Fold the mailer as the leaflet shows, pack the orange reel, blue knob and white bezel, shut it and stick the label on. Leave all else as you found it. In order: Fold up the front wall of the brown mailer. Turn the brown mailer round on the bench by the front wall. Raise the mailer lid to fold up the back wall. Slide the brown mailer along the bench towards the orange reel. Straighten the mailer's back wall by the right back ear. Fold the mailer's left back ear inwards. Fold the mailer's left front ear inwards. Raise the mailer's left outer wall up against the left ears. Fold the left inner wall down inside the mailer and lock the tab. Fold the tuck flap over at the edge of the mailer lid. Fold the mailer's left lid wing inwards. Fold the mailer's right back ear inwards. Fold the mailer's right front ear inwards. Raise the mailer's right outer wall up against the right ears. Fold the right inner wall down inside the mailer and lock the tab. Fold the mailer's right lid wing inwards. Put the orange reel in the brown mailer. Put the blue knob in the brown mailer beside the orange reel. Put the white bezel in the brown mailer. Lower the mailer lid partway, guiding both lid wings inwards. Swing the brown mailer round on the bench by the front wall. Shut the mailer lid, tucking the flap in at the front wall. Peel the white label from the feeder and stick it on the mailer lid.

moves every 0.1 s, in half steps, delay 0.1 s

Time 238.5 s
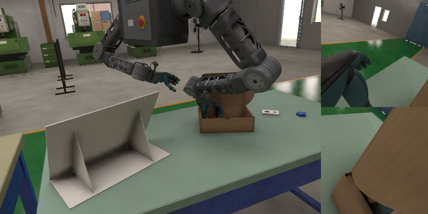C520 R555619528504600500591496542038t515519624i521572625m504574625r488569622e581544446 L515578552577563491481510402096t515525615i521381616m504381617r487380614e414534596

hold
hold
Rt500514497i499492498m500495498r500497499
Rt500505500i500497500m500498500r500499500
Rt500499500i500501500m500501500r500501500
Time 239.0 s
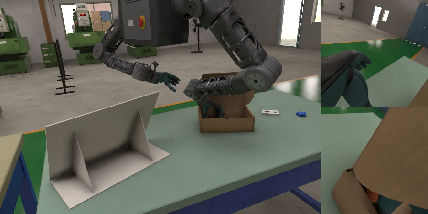C520 R555621528503600501591497542039t515519624i521571625m504574625r487569622e582544446 L515578552577563491481510402096t515525615i521381616m504381617r487380614e414534596

Rt500497500i500503500m500504500r500504500
Rt500495500i500505500m500506500r500505500
Rt500482500i500519499m500517499r501520500
Rt500474500i500527499m500521500r500526499
Rt501470498i500520499m500515500r500520499
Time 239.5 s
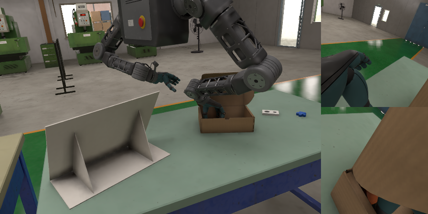C520 R556620528504600501591496542059t515512624i521585626m504586625r488583623e582544446 L516578552577563491481510402096t515525615i521381616m504381617r487380614e414534596

Rt501475497i500506500m500506500
Rt501485496
R500498500t500494498i500497500
R500488500t500498499
R500474500t500502500
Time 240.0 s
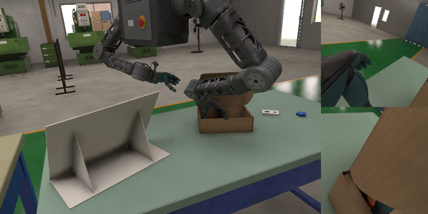C520 R555621528504600501591496542096t515485622i521596625m504597625r487597622e582544446 L515578552577563491481510402096t515525615i521381616m504381617r487380614e414534596

R502452501t500507501
R505432496t500511502
R528416470500494504500t500509502e538452453
R556410443500490507500t500506501e554414416
R587422424498488511500e550386392
